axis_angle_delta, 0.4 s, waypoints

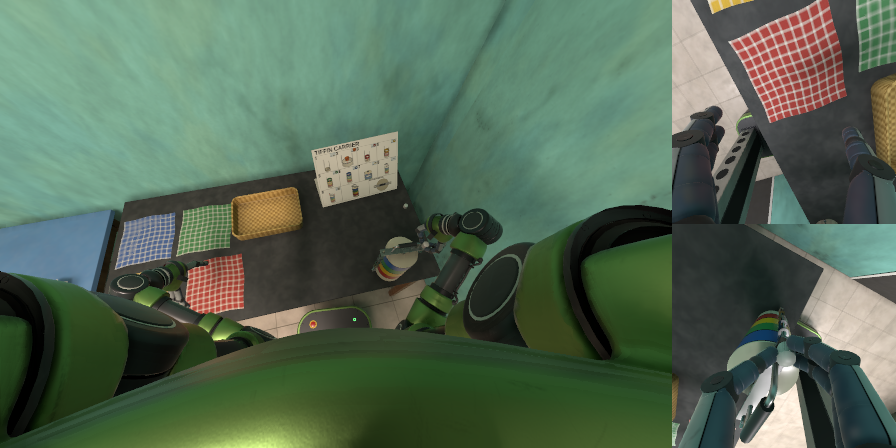R 337 -349 291, -5 1 -100, -82 -58 4, 10, tips 0 -14 145, 12 11 147, -12 15 146. L 298 471 229, 0 0 -100, 94 -35 0, 126, tips 0 75 145, 12 -74 147, -12 -74 147. Base. Camera 93 -7 1027, 43 -5 -90, -11 -99 0

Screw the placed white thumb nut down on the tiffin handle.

right position: 0.0 0.0 0.1; rotation: -0.03 0.01 -1.00 16.7; gripper: 0.0; thumb: 0.0 0.6 -0.2; index: 0.0 -0.5 -0.2; middle: 0.0 -0.5 -0.1
left position: 0.0 0.0 0.0
base: 0.0 0.0 0.0
